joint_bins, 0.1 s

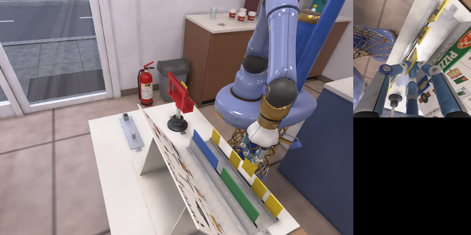R joints -42 27 14 105 -8 49 59, 329 357 142, 0 0 -100, 100 2 0, 1, tips 0 -11 147, 6 5 146, -6 5 146. Torso joints 514. Base. Camera 771 654 658, -35 -70 -62, -91 41 5

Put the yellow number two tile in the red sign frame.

129 121 129 120 131 143 126 0 128 128 128 129 128 128 128 128 128 128 128 128 128
